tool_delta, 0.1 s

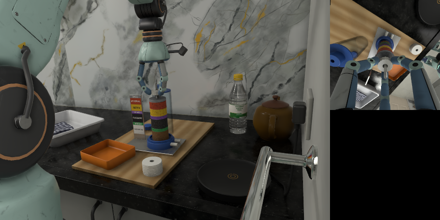R -38 164 803, 0 100 -1, -50 -1 -87, 31, tips 0 -23 146, 21 12 146, -20 11 146. Base. Camera 369, -2 28 96, 100 7 0

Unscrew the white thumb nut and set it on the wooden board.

R500500500500500500485t500505499i494497497m505497497
